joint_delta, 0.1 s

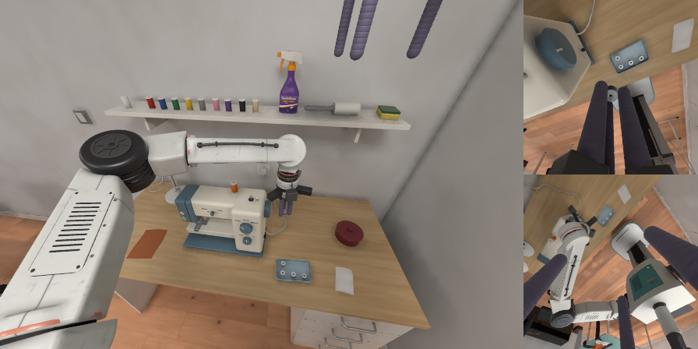R joints 165 1 29 50 62 -161 95, 503 -107 792, 0 0 -100, 0 -100 0, 116. L joints 111 21 76 93 -40 -99 88, 582 -7 318, 0 -1 -100, -18 -98 1, 18. Torso joints 760. Camera 143 12 795, 80 12 -59, 14 -99 0

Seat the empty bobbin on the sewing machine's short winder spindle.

R499500500499500500500500 L530525496478544458504482
